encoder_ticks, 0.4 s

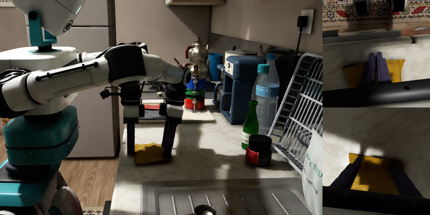R joints 107 14 -112 82 -62 79 60, 456 -47 16, -15 0 -99, 0 -100 0, 76. L joints 99 6 -96 103 99 -83 100, 335 -45 15, -2 0 -100, -6 100 0, 6. Torso joints 333. Base. Camera 389 -973 446, 5 96 -29, 100 -5 0
3269,2205,769,2981,1341,2951,2735,76,3174,2115,961,3225,3174,1098,3183,6,333,0,0,2048

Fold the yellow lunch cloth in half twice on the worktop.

3264,2205,766,2980,1338,2946,2735,76,3172,2113,960,3229,3175,1100,3188,8,333,0,0,2048
